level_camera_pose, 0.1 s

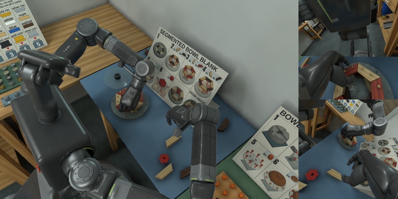R 97 804 480, 0 100 0, -62 0 78, 22, tips 15 22 124, 15 73 125, 6 44 74, -10 40 66, -21 39 59. L -124 873 636, -24 96 13, 40 -3 92, 21, tips 15 -22 124, 15 -73 125, 6 -43 74, -10 -41 65, -22 -40 58. Base. Camera 931, -1 79 61, 100 1 0
R524701370500600500438500578022t500500500i500500500m500500500r500500500l500500500 L469718409476596513540497592021t500500500i500500500m500500500r500500500l500500500 B500500500

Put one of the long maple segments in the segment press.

Rt500499500m500500499 L469713409476596513540497592021i500501500r500501501l500500501
